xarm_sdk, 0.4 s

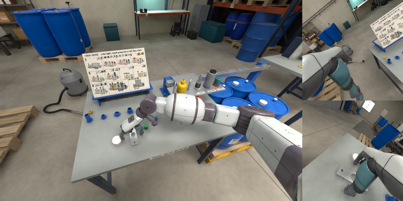R 581 7 21, 0 0 -100, -4 100 0, 61, tips 22 3 153, 22 113 154, 9 54 93. L 635 544 434, 1 0 -100, -100 -1 -1, 119, tips 21 14 152, 30 -130 154, 6 -130 154. Base. Head -14 44. Camera 218 -20 648, 70 -18 -69, -24 -97 0
right.set_servo_cartesian([581.4, 7.4, 20.6, 179.7, -0.2, -177.9])
right.set_gripper_position(432)
right.move_thumb(21.7, 3.0, 153.2)
right.move_index(22.0, 113.5, 154.1)
right.move_middle(8.5, 54.4, 92.9)
left.set_servo_cartesian([635.4, 544.0, 433.7, -179.7, -0.1, -89.6])
left.set_gripper_position(850)
left.move_thumb(21.4, 13.5, 151.9)
left.move_index(29.9, -129.6, 153.6)
left.move_middle(5.8, -130.1, 154.5)
base.move(0.0, 0.0, 0.0)
head.move(-14.1, 43.9)

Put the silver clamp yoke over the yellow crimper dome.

right.set_servo_cartesian([584.7, -0.4, 26.3, 179.7, -0.2, -177.9])
right.set_gripper_position(336)
right.move_thumb(21.7, 12.3, 153.2)
right.move_index(22.0, 101.6, 151.1)
right.move_middle(8.5, 54.3, 92.9)
left.set_servo_cartesian([635.5, 544.1, 433.5, -179.6, -0.1, -89.6])
